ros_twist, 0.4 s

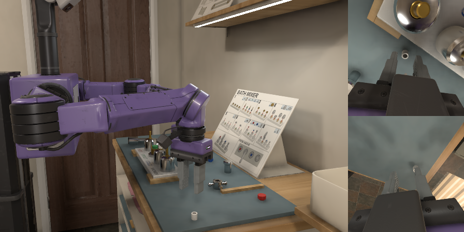R 428 -432 87, 0 1 -100, 64 -77 -1, 35. L 495 -114 50, -1 0 -100, -49 87 0, 35. Base. Camera 226 -1140 395, 22 96 -17, 98 -22 -1

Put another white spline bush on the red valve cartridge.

right_twist: {linear: {x: 0.001, y: -0.033, z: -0.054}, angular: {x: 0.00, y: 0.00, z: 0.00}}
right_gripper: {position: 0.035}
left_twist: {linear: {x: 0.000, y: -0.001, z: 0.000}, angular: {x: 0.00, y: 0.00, z: 0.00}}
left_gripper: {position: 0.035}
cmd_vel: {linear: {x: 0.000, y: 0.000}, angular: {z: 0.000}}
